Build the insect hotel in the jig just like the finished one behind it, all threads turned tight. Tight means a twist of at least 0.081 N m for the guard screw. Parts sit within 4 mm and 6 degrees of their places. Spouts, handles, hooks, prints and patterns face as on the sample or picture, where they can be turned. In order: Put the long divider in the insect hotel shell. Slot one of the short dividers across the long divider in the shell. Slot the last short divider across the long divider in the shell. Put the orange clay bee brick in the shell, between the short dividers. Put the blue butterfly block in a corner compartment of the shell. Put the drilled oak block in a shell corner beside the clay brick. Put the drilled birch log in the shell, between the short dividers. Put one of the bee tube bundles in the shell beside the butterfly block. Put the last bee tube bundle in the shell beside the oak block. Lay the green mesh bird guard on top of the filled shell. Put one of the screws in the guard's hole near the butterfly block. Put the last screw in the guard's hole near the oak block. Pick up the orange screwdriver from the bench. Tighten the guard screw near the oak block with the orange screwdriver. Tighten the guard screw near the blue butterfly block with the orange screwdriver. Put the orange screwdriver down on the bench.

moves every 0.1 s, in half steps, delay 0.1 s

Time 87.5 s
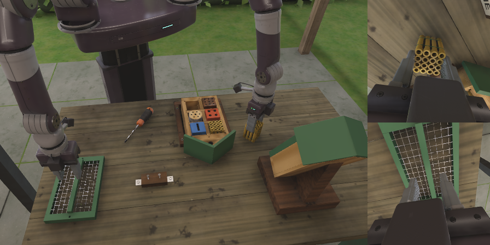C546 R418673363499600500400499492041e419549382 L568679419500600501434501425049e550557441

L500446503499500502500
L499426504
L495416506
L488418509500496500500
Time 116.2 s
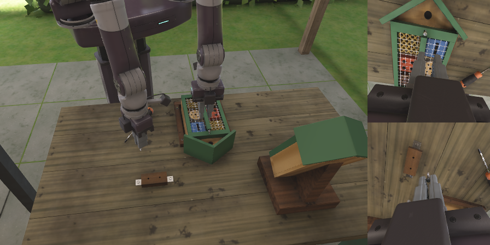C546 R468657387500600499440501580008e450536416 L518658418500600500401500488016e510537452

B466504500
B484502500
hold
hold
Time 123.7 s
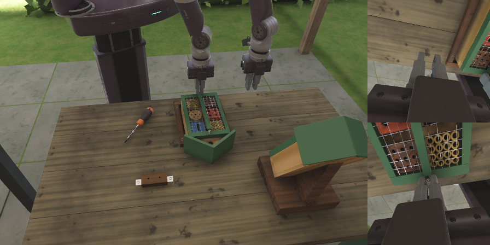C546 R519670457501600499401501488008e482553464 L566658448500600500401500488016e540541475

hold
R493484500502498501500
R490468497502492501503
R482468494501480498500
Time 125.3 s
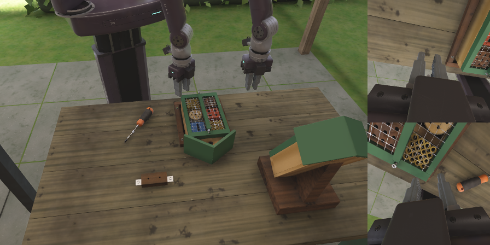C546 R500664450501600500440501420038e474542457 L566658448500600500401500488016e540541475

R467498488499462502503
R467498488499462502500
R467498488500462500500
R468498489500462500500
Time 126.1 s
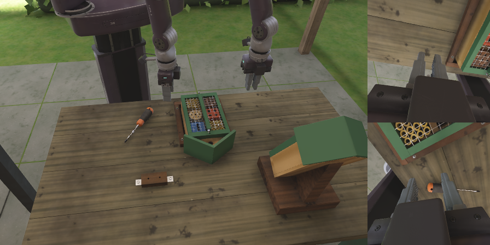C546 R487664445501600501493501400046e468539452 L566658448500600500401500488016e540541475

R468500489499462502503
R467500488500462500500
R467500488500462500500
R467500488498462499500
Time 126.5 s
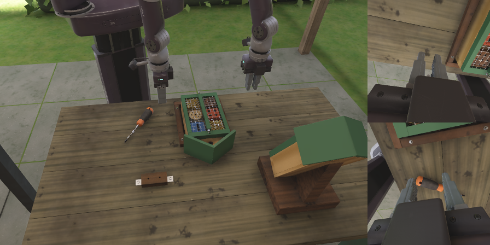C546 R482664442500600501518501402049e466539450 L566658448500600500401500488016e540541475

R467500488498460499500
R467502488499460502500
R467502488499462502500
R468502489500462500500e480502487 Le501502498
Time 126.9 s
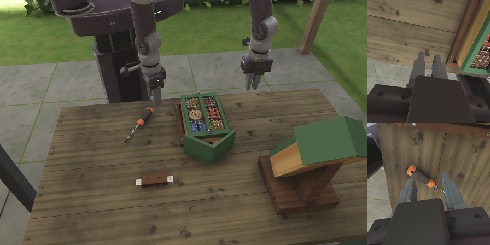C546 R474665439500600500548500412049e462539446 L566658448500600500401500488016e540541475

R468500489500462500500e473502490 Le502502497
R467500488500460500500e474502491 Le502500497
R467502488500460500500e477502488 Le502500497
R468504489500462500500e477506488 Le502500497
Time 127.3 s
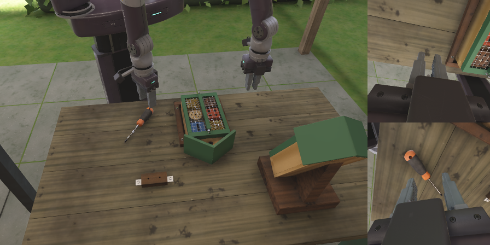C546 R468665437500600501571500430049e456539444 L566658448500600500401500488016e540541475

R468508489498464499500e478508489 Le502500497
R470520490498468499500
R474534491500474500500
R482536494500482500500
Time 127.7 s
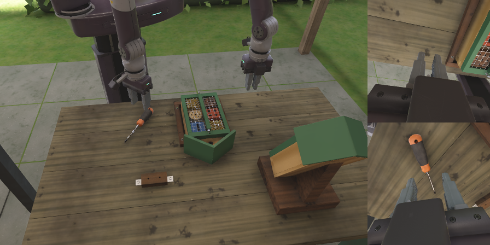C546 R462669434500600500586500449049e452544442 L566658448500600500401500488016e541540474

R487530498500490500500
R492518501
R496504502498498499500
R497498500
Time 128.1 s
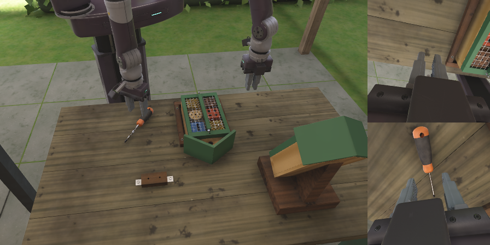C546 R460674434500600501589500455049e451548441 L566658448500600500401500488016e541540474

hold
R499500502
R499510502
R499522502
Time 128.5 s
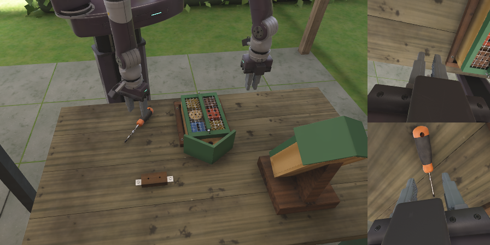C546 R460674434501600500590499456049e451549442 L566658448500600500401500488016e541540474

R499540504
R501552506
R498556506
R498550503
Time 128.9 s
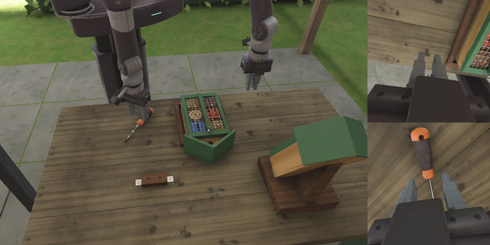C546 R460684434500600500590500456049e452559441 L566658448500600500401500488016e541540474

R499538502
R499528502
R499514502
hold
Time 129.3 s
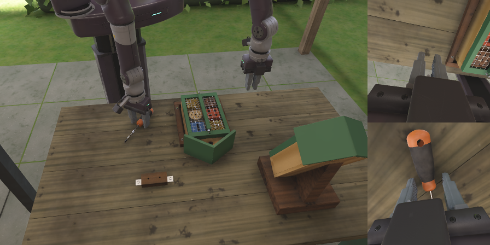C546 R460692435500600500590500456049e452565442 L566658448500600500401500488016e541540474

hold
R497498500499500502460
R497498500499500502460
R500500500500500500460
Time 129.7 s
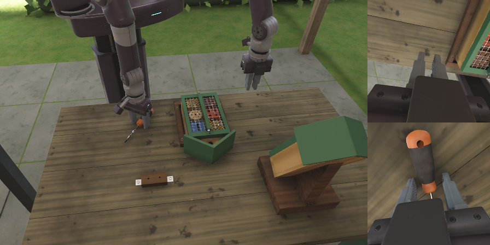C546 R460692435500600500590500456049e454565440 L566658448500600500401500488016e541540474

hold
hold
R496498502500500500475
hold
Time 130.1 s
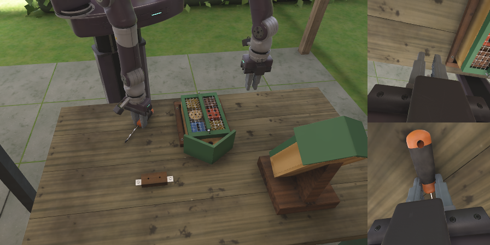C546 R460692434500600500590500456025e454565440 L566658448500600500401500488016e541540474

R499498502
hold
hold
hold
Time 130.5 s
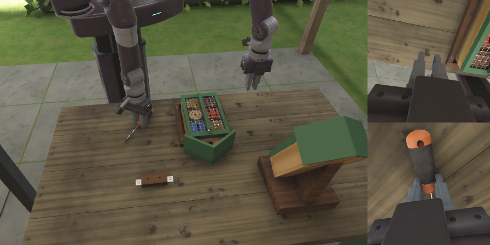C546 R460692435500600500590500456025e454565440 L566658448500600500401500488016e541540474

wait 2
R497486500 L492490501500502500504
R500472500498502499500 L484476501500504500516
R507448498498504496500 L471456499500508500500
R515426493495506494500 L458438499500514500515
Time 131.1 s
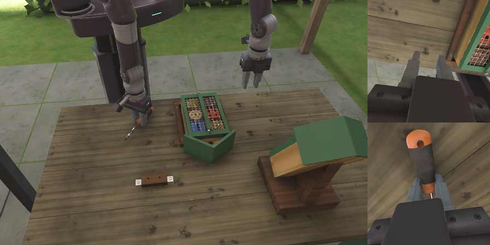C546 R461688434500600499589499455025e454562440 L564655448500600500401500490032e540538475

R530410490491514488500 L448424499499518502500
R546406484489520482500 L442414497499518502509
R559416481488524476500 L440412498500520500500
R559430481489524474500 L440414498500520500500
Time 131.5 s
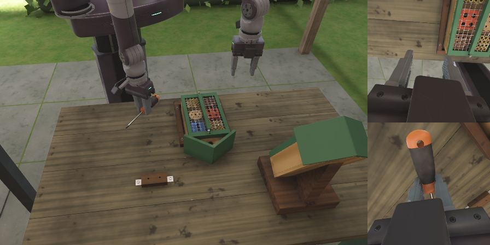C546 R470668431512599490581484444025e447544449 L552637447500600500400500504056e528521479

R550452487491520478500 L450430498502516501500
R537472490493514482500 L462448497500512503500
R533482492495512484500e491500516 L470458497500510503500
R534482495496512485500 L471460499502510501500
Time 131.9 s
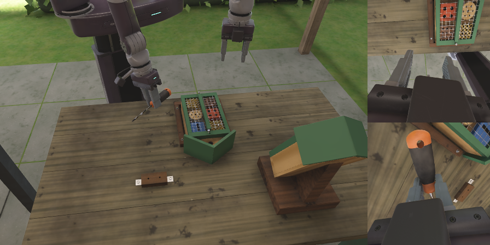C546 R479661428524596482571471436025e443542455 L544625446500600500401500514056e520512483

R542478496495514479500e516490499 L463452500500512500500e468472523
R554476495496520472500e524490495 L457442501500514500500e461470533
R562472496498522466500e528490496 L462446501500512500500e467474528
R561470498498522466500e527492497 L473464500502508501500e480482517
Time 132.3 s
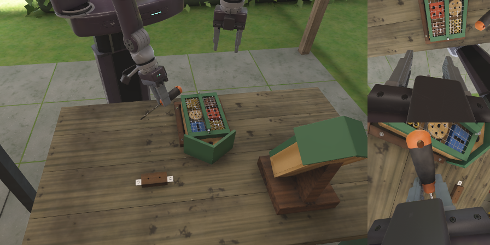C546 R490656427538589476555457428025e447540454 L536614446500600500403501523056e513506488

R560468500501520466500e523496502 L486484499500504503500
R560466500502520464500e515500506
R559466504503518465500e510502510 L499498502
R554466508505516464500
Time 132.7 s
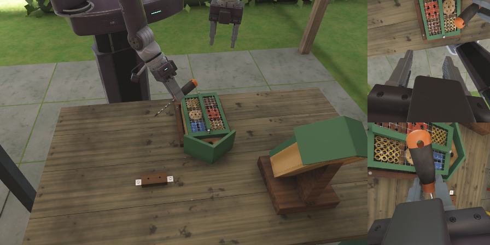C546 R503650427555578470532447421025e451540456 L535612445499600500403499525056e512505489

R553466509507516463500
R552470511509514464500e515510506
R549474514509512464500e519514504
R548476516510512463500e520518503
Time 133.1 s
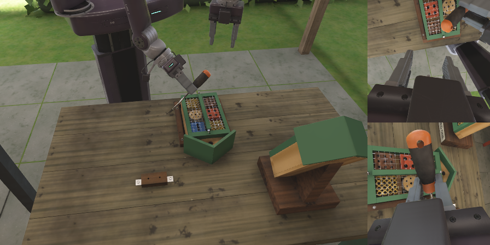C546 R514644429570564467509447416025e453542457 L535612446499600500403499525056e512505489

R544480518513510462500e514526508 Le498502499
R540480520515508463500
R538482523516506465500
R535484523516506465500e524530505
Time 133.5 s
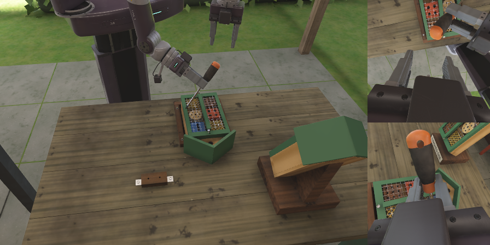C546 R524640432582547467490456411025e456547459 L535612446499600500403499525056e512505489

R533488527517504463500e526534505 Le500500497
R531490528519504464500
R527492527521502465500
R524492528519500467500
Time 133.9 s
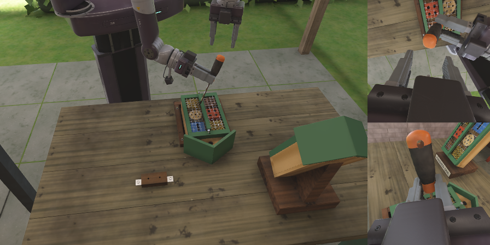C546 R531638438591529470477473406025e461555461 L535612446499600500403499525056e512505489

R520494530519498467500
R517496530519498467500
R513498527519496471500
R511500523515496479500
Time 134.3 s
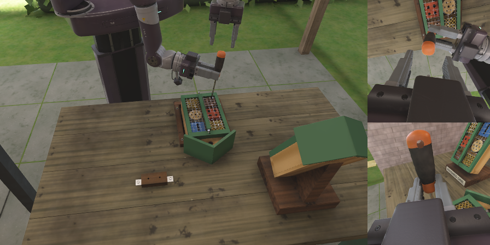C546 R535638443596511474474492404025e463565463 L535612446499600500403499525056e512505489

R505500516511498486500
R502500511506498489500
R498498506502498494500
hold
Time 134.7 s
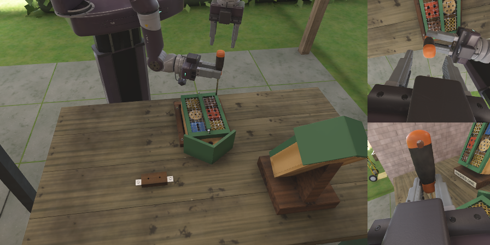C546 R536638446597505476476500403025e464569464 L535612446499600500403499525056e512505489

R497498500
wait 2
L496512502
L495530504501500498500
L495546504
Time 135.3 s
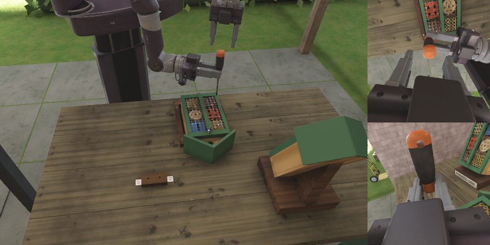C546 R536638446597505476476500403025e464569464 L535614446499600500403499525056e512506487

L496556502
L496560502498500499500
L497558500
L497550500
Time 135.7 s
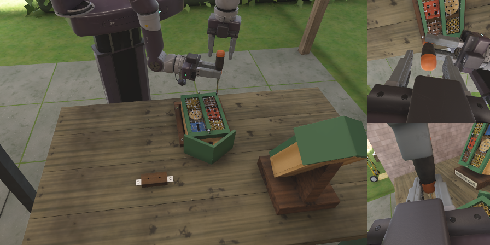C546 R536638446597505476476500403025e464569464 L534626446500600501403500525056e515513481

L497538500
L498520503
L498506503
L497498500
